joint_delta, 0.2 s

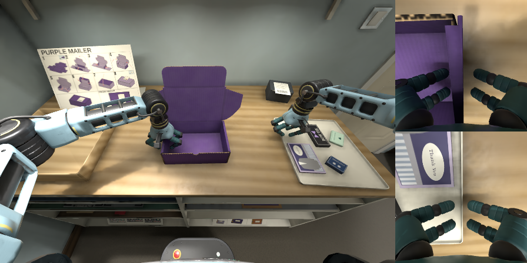R joints 104 54 -122 75 -75 72 110, 541 -382 27, 0 2 -100, 7 100 2, 18, tips 19 -17 109, 19 17 109, -19 17 109, -19 -17 109. L joints 82 37 -91 97 -97 85 150, 482 130 20, 0 0 -100, 1 100 0, 36, tips 19 26 110, 19 -26 111, -19 -26 111, -19 24 110. Torso joints 653. Base. Head 0 49. Camera 132 -1 511, 66 0 -75, 0 -100 0

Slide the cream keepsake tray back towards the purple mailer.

R500500500501499498502499t500500499i500500500m500500500r500500500 L526503519508526533503501t500501500i500499500m500499500r500502500 E500499
